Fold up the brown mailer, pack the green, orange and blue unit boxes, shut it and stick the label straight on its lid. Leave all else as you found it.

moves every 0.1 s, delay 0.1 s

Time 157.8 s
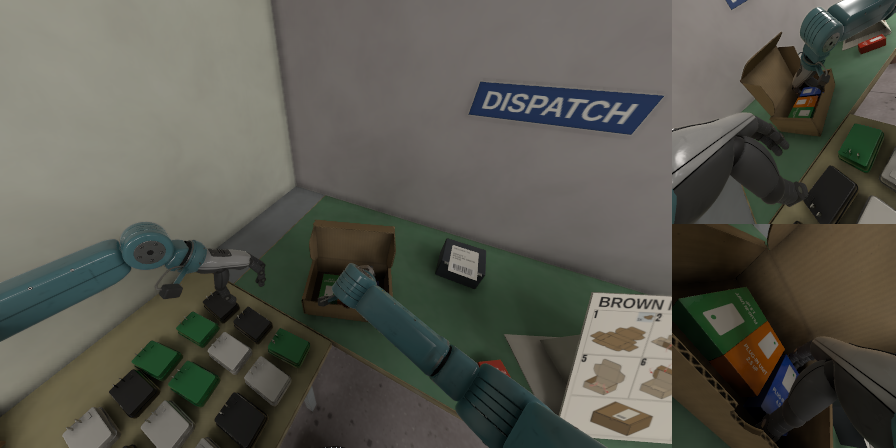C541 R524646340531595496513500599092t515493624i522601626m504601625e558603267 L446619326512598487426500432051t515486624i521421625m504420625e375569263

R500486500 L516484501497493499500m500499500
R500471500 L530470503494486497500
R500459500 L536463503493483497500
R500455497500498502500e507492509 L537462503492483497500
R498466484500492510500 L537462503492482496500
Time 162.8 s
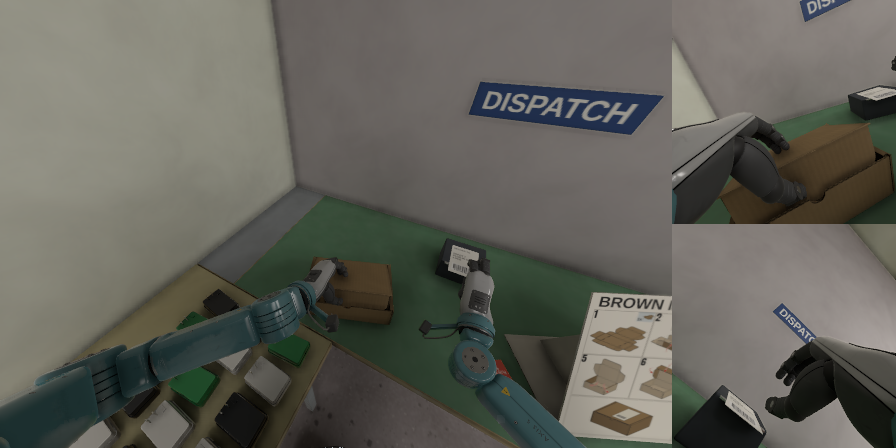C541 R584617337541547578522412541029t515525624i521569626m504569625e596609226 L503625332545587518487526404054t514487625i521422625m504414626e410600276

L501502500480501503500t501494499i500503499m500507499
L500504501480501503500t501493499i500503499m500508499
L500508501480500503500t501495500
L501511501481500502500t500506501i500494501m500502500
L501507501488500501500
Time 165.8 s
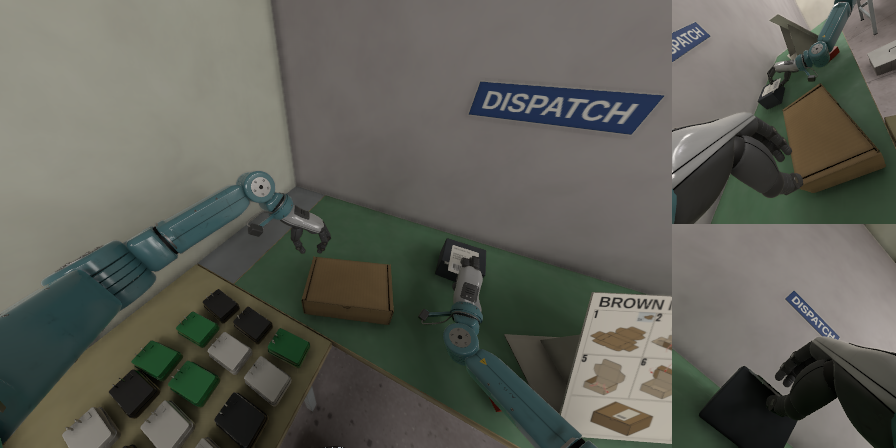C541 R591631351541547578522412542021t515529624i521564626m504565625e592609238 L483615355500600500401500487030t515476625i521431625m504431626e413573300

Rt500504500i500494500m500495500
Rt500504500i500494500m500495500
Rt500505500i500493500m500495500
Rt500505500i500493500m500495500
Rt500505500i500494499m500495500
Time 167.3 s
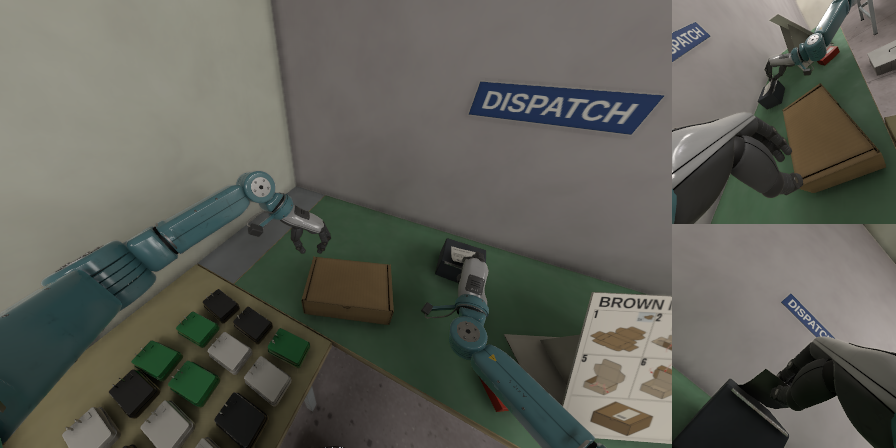C541 R591620351541547578522412542000t515540624i521549625m504552625e594609236 L483615355500600500401500487030t515476625i521431625m504431626e413573300

R493469497500499500500e508496498
R486471495501498500500
R473482494501497500500
R461494492500495500500
R455500492500494499500
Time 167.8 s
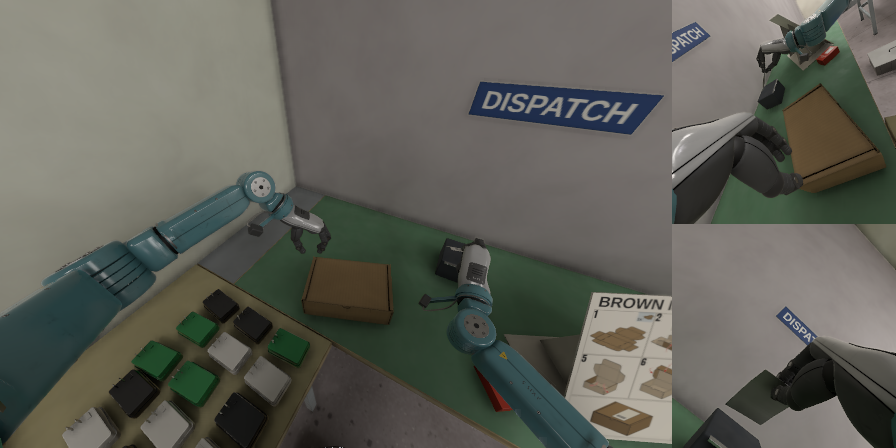C541 R580609348537547580520412543000t515540624i521549625m505552624e593609235 L483615355500600500401500487030t515476625i521431625m504431626e413573300

R454501492500494500500
R455502492500494500500e483507501
R455502492500494500500e484506502
R455502492500494500500e482506502
R455502492500494500500e480506502
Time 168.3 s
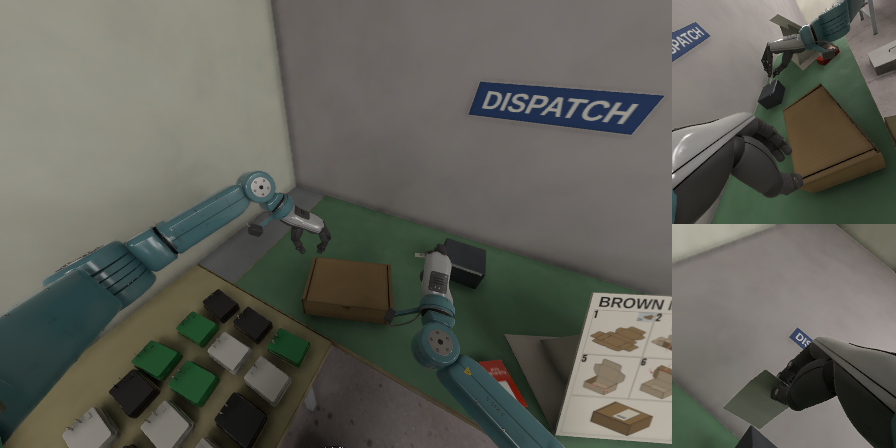C541 R555610343529547583515412545000t515540624i521549625m505552624e584613235 L483615355500600500401500487030t515476625i521431625m504431626e413573300

R455502491500495500500e479506502
R455501492500495500500
R455501492500494500500
R455502492500493500500
R455502492500494500500
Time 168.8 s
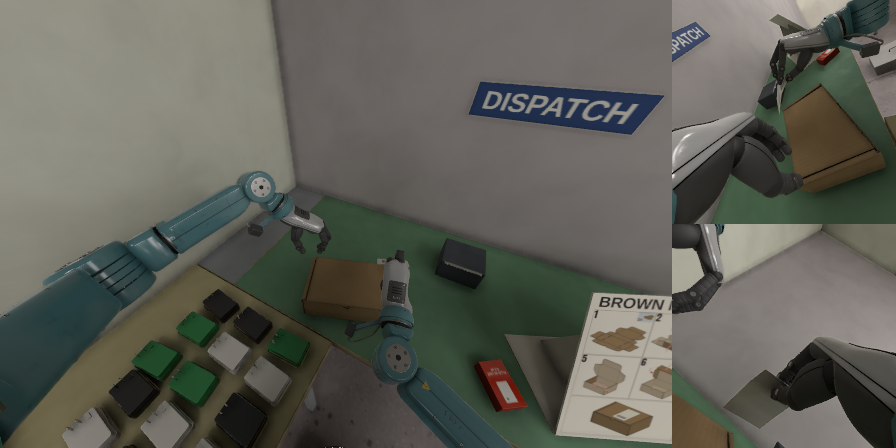C541 R530611339520547586510412546000t515540624i521549625m505552624e572616236 L483615355500600500401500487030t515476625i521431625m504431626e413573301

R455502492500494501500
R456502492500494500500
R460501493500495500500t503514495i499491496m500495497
R474500496500497500500
R489501498500498500500
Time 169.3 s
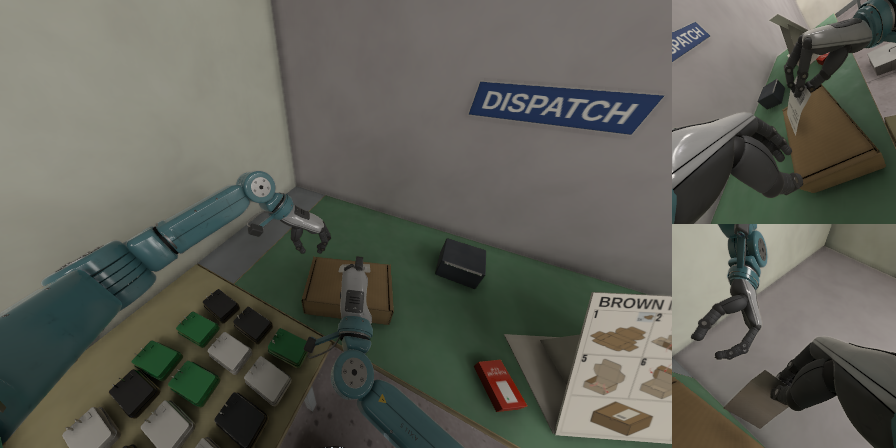C541 R509611335513547587506412547000t515539624i522548625m505552624e560617237 L483615355500600500401500487030t515476625i521431625m504431626e413573301

hold
hold
Ri498494497m500496498
hold
R501500501500501501500 L502501500
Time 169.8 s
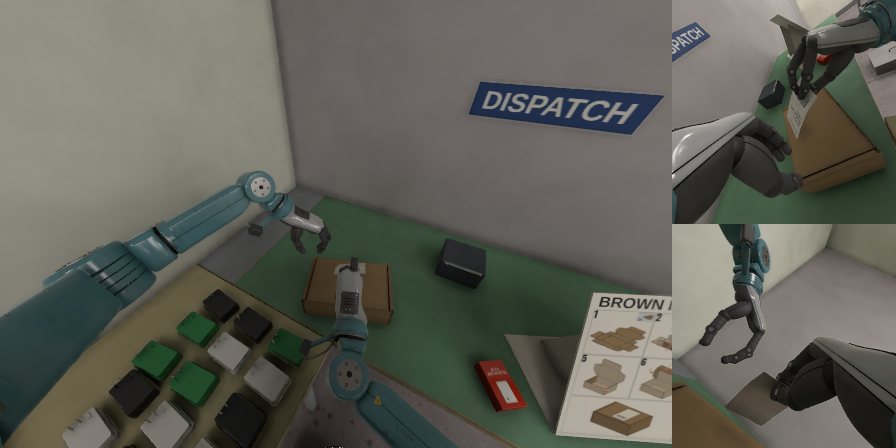C541 R508612335512547588506412547000t515539624i520548625m504551624e560617237 L483615355500600500401500487030t515476625i521431625m504431626e413573300

R504503504500505507500 L511503499500500501500
R506508506501508513500 L521505497
R505512505501507511500 L526506497
R501514501 L527506497
R498514497500501501500 L527506498
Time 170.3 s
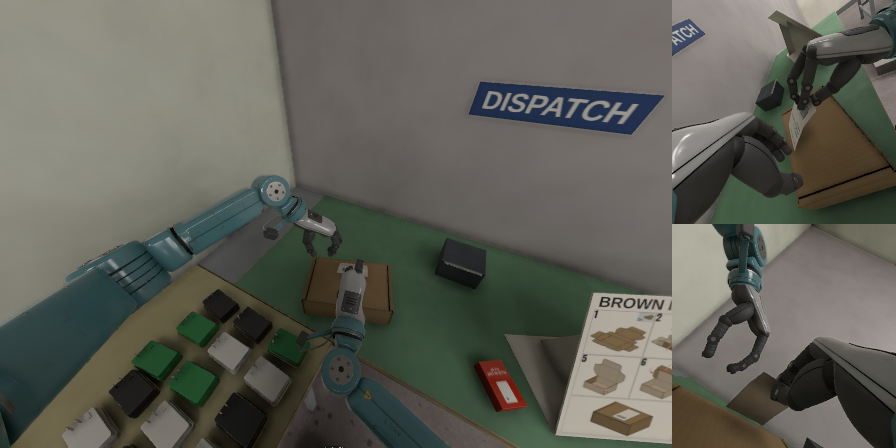C541 R510616337513548587522413544000t515539624i520548625m504551624e555617237 L493617353500600500401500487030t515476625i521431625m504431626e420574302

R497514494 L526506498
R496514494 L526507497
R496514494 L525509497
R497513494 L523512497
R497513495 L519514497
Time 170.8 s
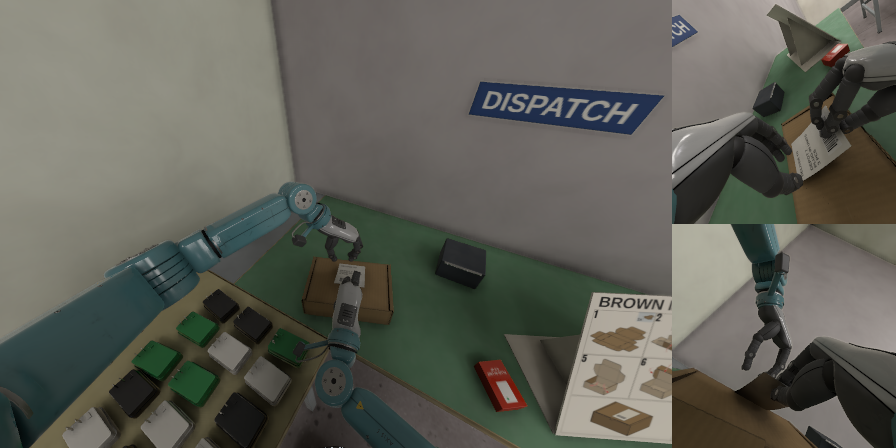C541 R508624334513548587523413544000t515539624i520548625m504551624e554617236 L507622352499600500401499487030t515476625i521431625m504431626e431576304

R498509497 L512510498
L505504500
R500501499
hold
hold
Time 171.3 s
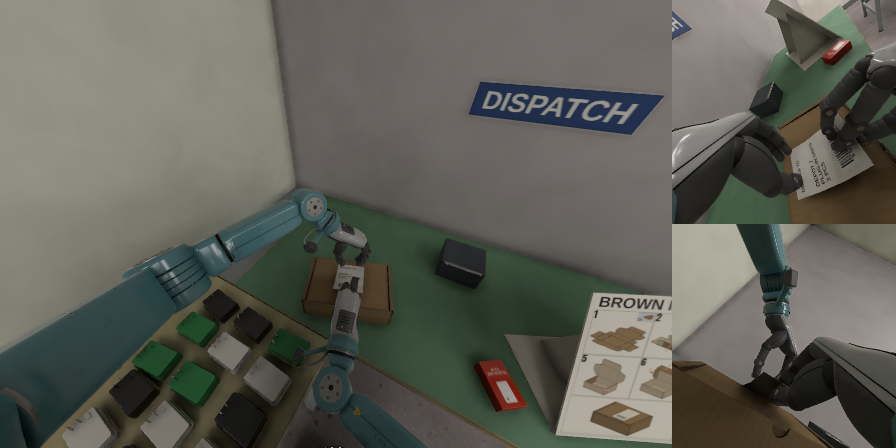C541 R508626333513548587523413544000t515539624i520548625m504551624e554617236 L510624352500600500401500487030t515476625i521431625m504431626e433577304

hold
R500500500500499500500
R501500500500498500500 L500501500
L500507499
L500514499
L500517499e502504498
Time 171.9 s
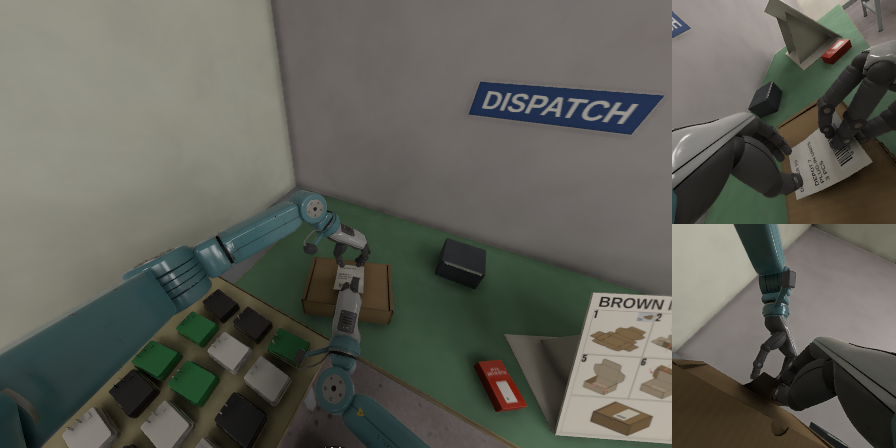C541 R508626333512548587522413545000t515539624i520548625m504551624e555617235 L510627352500600500401500487030t515476625i521431625m504431626e434579303

L501516499e502503498
L501510499
L500507498499500500500m500499500
Rt504516494i500495498m500495497
L499507499t500498499m500498500
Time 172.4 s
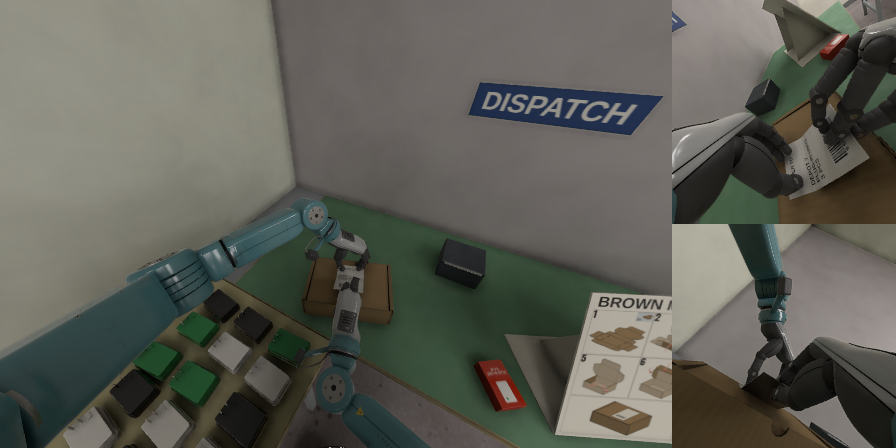C541 R508626333512548587522413545000t515539624i520548625m504551624e555617236 L511630352500600500401500487031t515477625i521431625m504432625e434579303

hold
Rt503512496i500496499m500497499 Lt500497500
Rt501504499i500499500m500499500 Lt500498500i500499501
Rt500499500i500501500m500501500 Lt501493499i500502500m500501500
Rt500498500 Lt501489498i500506499m500503500
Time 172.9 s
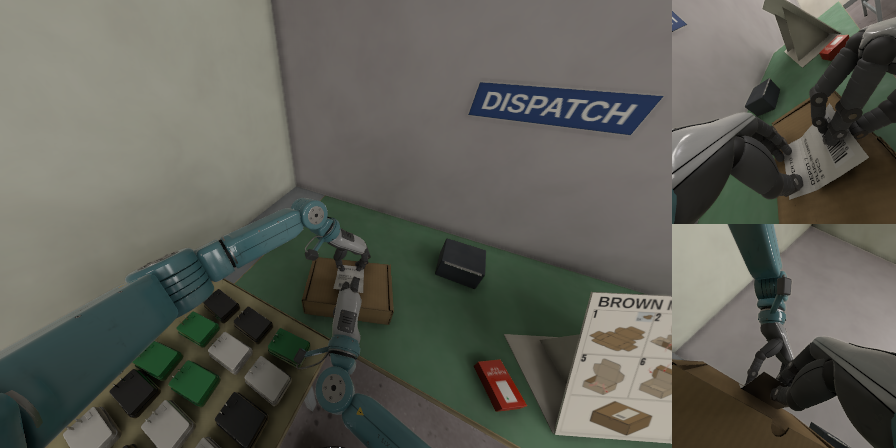C541 R508626333512548587522413545000t515538624i520549625m504552624e555617236 L511630352500600500401500487031t515477624i521431625m504431625e434579303

Rt500498500i500502501m500502500 Lt501488497
Rt500498500i500504501m500503500 Lt500493499
Rt500495499i500510501m500506500 Lt500499500i500502500
Rt501492499i500513500m500508500 Lt499509502i500495501m500496501
Rt501493499i500513500m500507501 Li500494501
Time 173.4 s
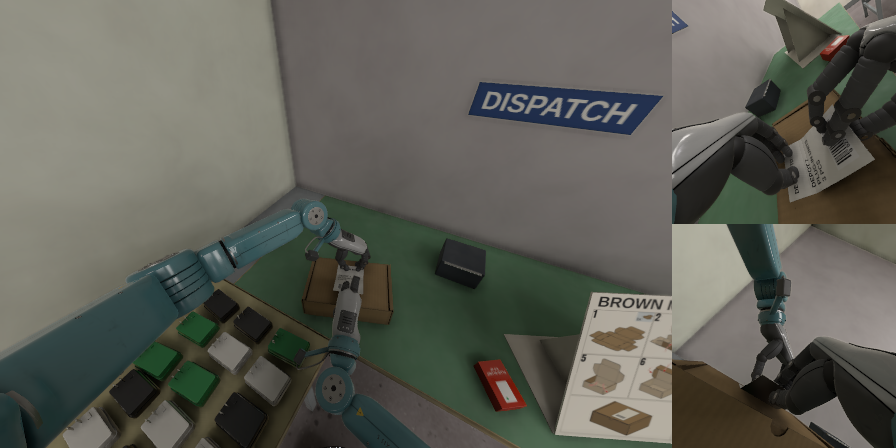C541 R508626333512548587522413545010t514531624i520554625m504558624e555617236 L511630352501600500401501487019t515468623i521435624m504433624e434579303

Rt501495500i501508500 Lt500508502i500493502m500495502
Lt500507502
R499499498t502499500 Lt500508502i500494502m500496502
R499499496t502500500 Li500494501
R498499494t502501500e503501499 Lt499507501i500494501
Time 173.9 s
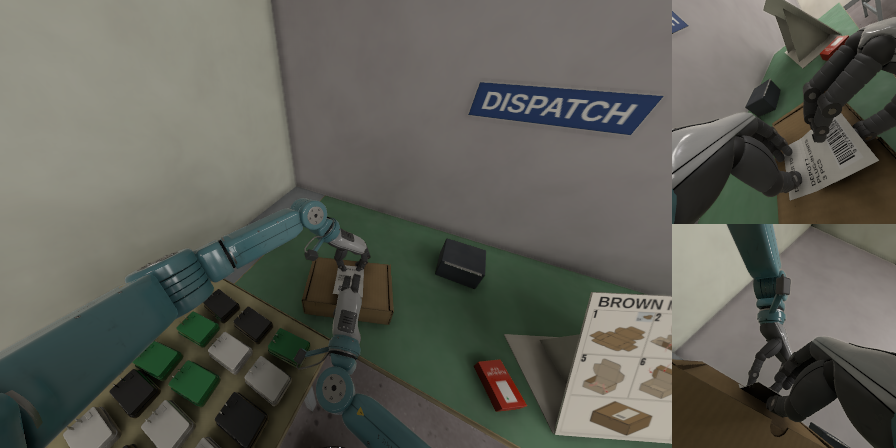C541 R508626333512548587522413545021t515526624i521562625m504562625e555617235 L511630352501600500401501487027t516474624i521432626m504431625e434579303

R498499493t501502500 Li500494500m500496501
R498499494t501503500
R498499493 Lt498505500
R497499488t500503500 Lm500498501
R497499482 Li500499500
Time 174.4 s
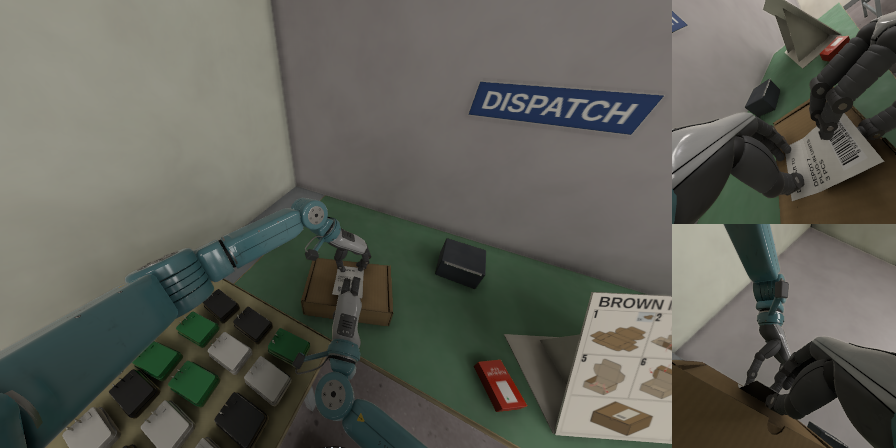C541 R508626329512548587522413545019t516528625i521562625m504562625e556617234 L511630351500600500401500487035t517479625i521427625m504430625e434579303

R499499480 Lt497501500
R504500483t499502500 Li500501500m499499501
R513500487 Lt496500500
R520501490 Li500502500
R516501495 Lt496499500i500503500m500500501
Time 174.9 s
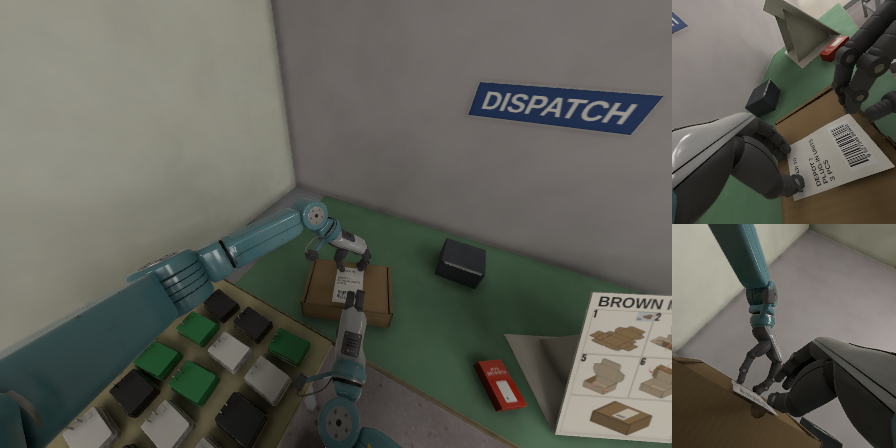C541 R512625321512548587522413545016t515531625i521562625m504562625e562618227 L511630351501600500401501487035t516479625i521428625m504430625e434579303

R507501498
Lt497498500
Li500502500
Lt497497500i500501500
hold
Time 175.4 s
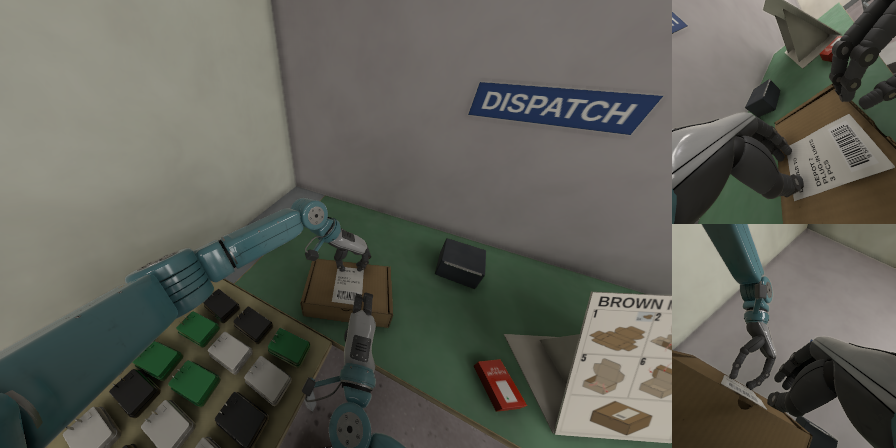C541 R514625320512548587522413545016t515531625i521562625m504562625e564618226 L511630352500600500401500487032t514477625i521431625m504429626e434579303

Lt498497499m500501500
Lt498497499
R500500502 Lt499497499
Lt499497500
Lt500497500i500499500
R500501501
Lm500502500
hold
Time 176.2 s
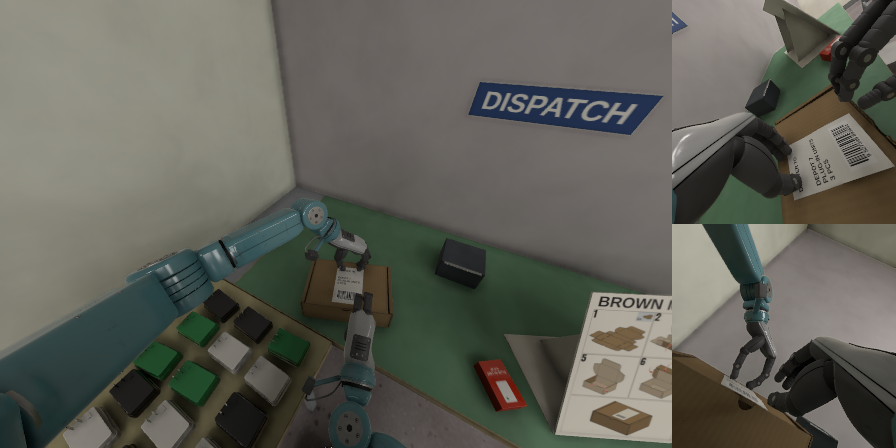C541 R514626320512548587522413545016t515531625i521562625m504562625e564618226 L511630352500600500401500487031t514476624i521431625m504430625e434579303

R511498499t500495500i500505500m500506501 L498503500t501497500
R532495496t500489500i500511500m500511501 L498495500
R546491496t500484500i500516500m500516500 L497491491500501500500
R549486500t500482500i500517500m500517500 L496491473t501501500
R547483505 L494499467t501502500m500499500
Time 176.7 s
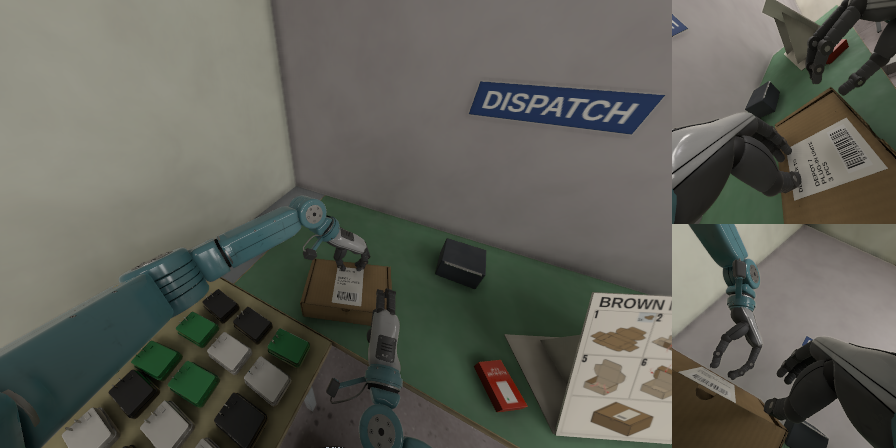C541 R530622319511548587522413545047t515516625i521578626m504578626e578616222 L509627346500600500401500488027t515473624i521430625m504432625e429580302

R546480509e539487499 L496504475t500503500
R546479511e538485501 L498508487t500502500
R546478511e536483501 L499512495
R535483508 L500511498
R517492504 L500506500
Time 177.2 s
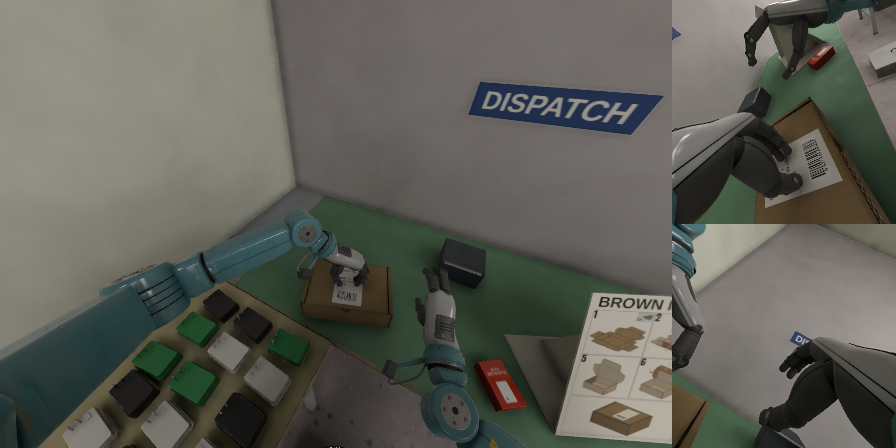C541 R554611324511548587522413545060t515509625i521584625m504584626e597609222 L508631339501600501401501488030t515476624i521431625m504431625e425583299

L499502500
L499495500
L499491492
L497491480
L496498475
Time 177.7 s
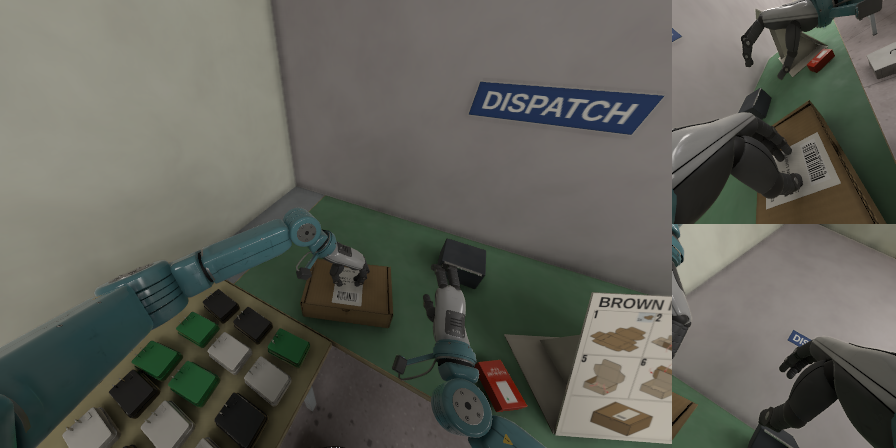C541 R555611324512548587522413545060t515509625i521584625m504584626e598608222 L508628335500600500401500488031t515476624i521430625m504431625e422583298

L497504481
L499508490
L500511496
L500511499
hold
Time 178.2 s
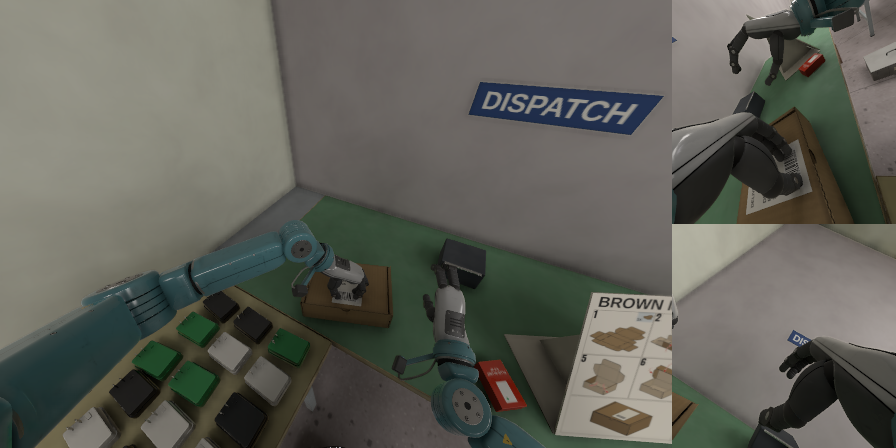C541 R555611325512548587522413545060t515509625i521584625m504584626e598608222 L507631330501600500401501488030t515476624i521431625m504431625e420585296

hold
hold
L493485500t500506500i500494500m500492500
L485467501t500513500i500486500m500485500e485483506
L471465502t500515500i500485500m500485500
L456478501t500510500i500491500m500491500
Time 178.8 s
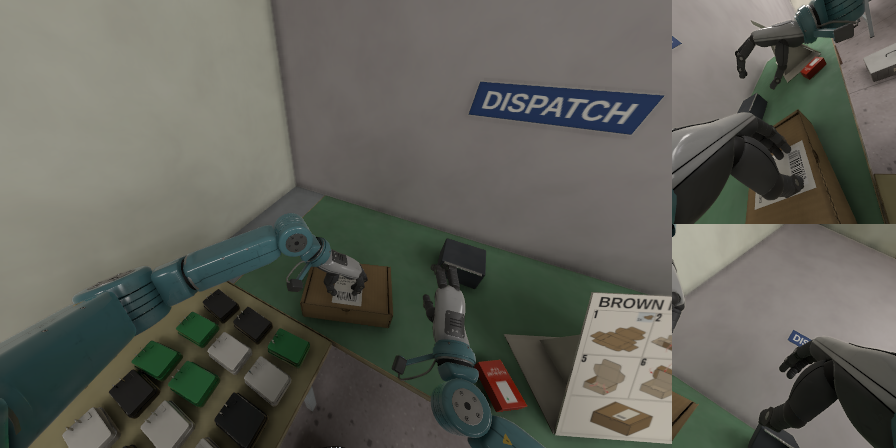C541 R555611324512548587522413545060t515509625i521584625m504584626e598608221 L503622330500600500401500488048t515484624i521422625m504421625e413580297

L449485502m500497500
L448487502t500501500
L448487502
L448486502
L450486503
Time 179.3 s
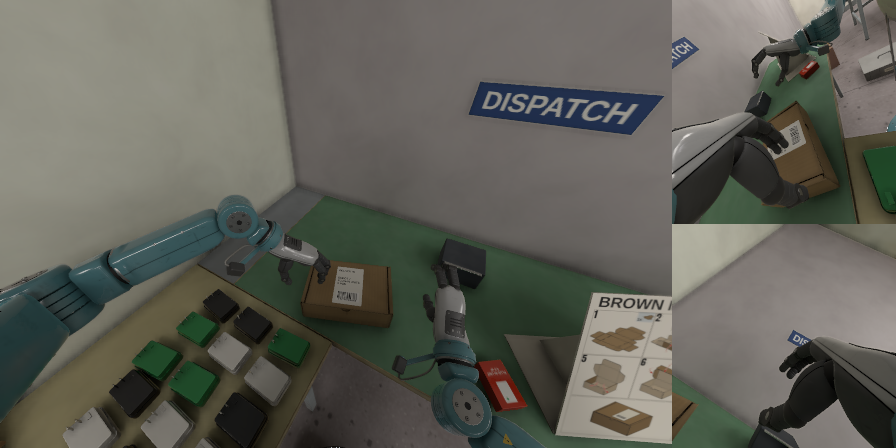C541 R555611324512548587522413545060t515509625i521584625m504584626e598608222 L475614331500600500401501488060t515491624i521416625m504415625e392572287

L455488503
L471493501
L487497501
hold
hold
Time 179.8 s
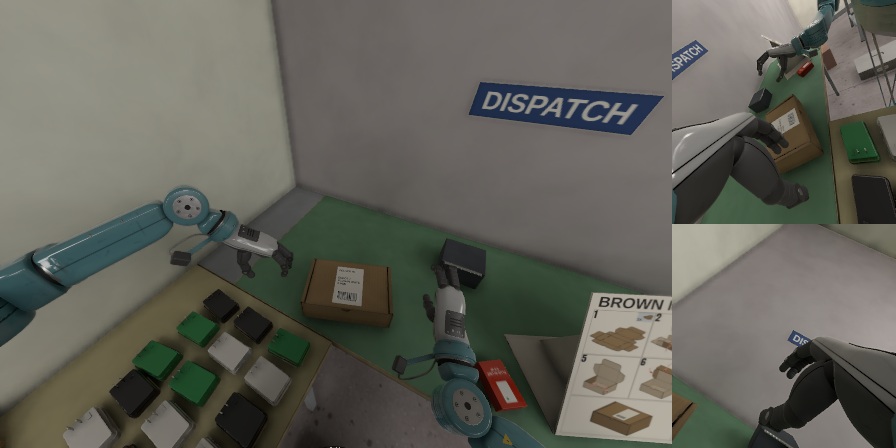C541 R555611324512548587522413545060t515509625i521584625m504584626e598608222 L459609332500600500401500488060t515491624i521416625m504415625e385568281

hold
hold
hold
hold
hold
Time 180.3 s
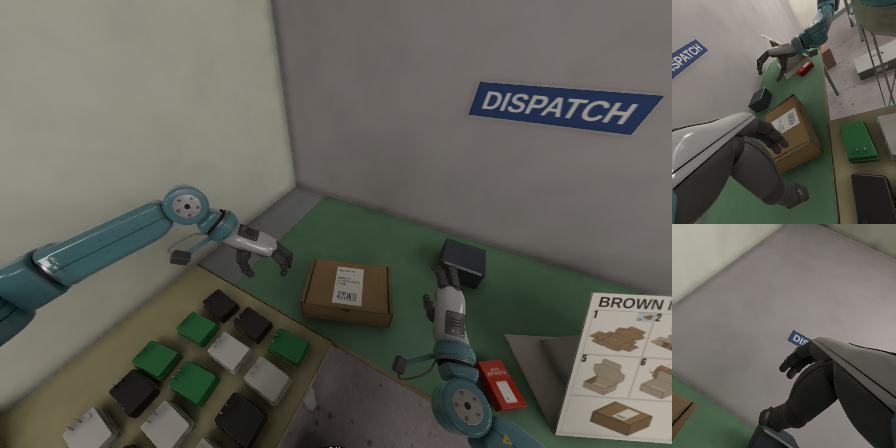C541 R555611324512548587522413545060t515509625i521584625m504584626e598608222 L459609332500600500401500488060t515491624i521416625m504415625e385568282

hold
hold
hold
hold
hold
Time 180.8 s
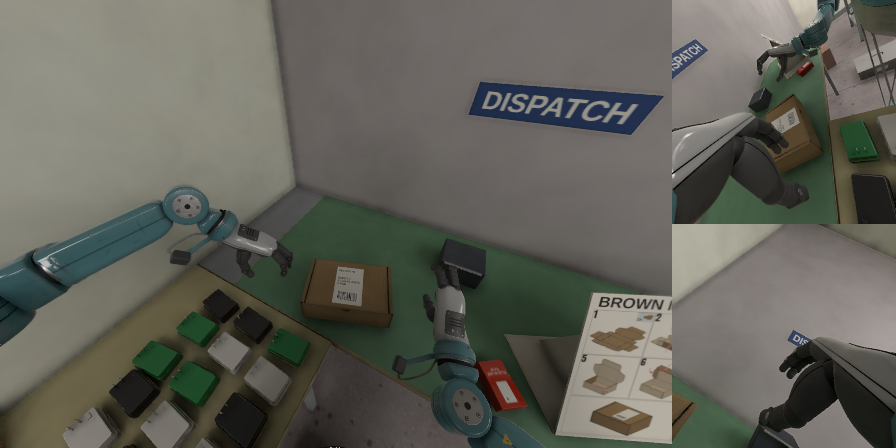C541 R555611324512548587522413545060t515509625i521584625m504584626e598608222 L459610332500600500401500488060t515491624i521416625m504415625e385568282

done
